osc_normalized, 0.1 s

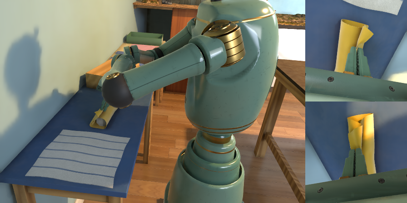R 481 -62 74, 39 -2 -92, -92 1 -39, 1. L 487 75 73, 38 0 -92, 92 -1 38, 2. Base. Camera 212 940 555, 8 -89 -44, -99 -12 6

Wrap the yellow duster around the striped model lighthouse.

[-0.052, 0.003, -0.021, -0.003, -0.057, 0.000, 0.94, -0.052, 0.002, -0.018, -0.007, -0.056, 0.000, 0.94, 0.000, 0.000, 0.000]
